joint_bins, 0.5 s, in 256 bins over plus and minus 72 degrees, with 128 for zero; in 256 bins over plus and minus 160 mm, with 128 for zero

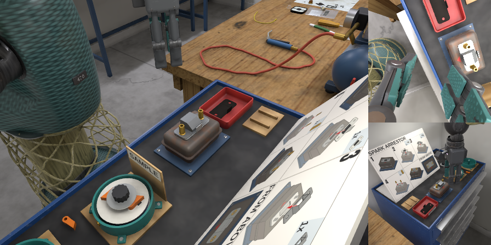R joints 170 7 20 107 -11 -66 167, 618 -97 181, 1 0 -100, 59 -81 0, 50. Torso joints 484. Camera 894 -516 438, -38 64 -67, 88 47 -5

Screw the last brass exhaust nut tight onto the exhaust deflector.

done
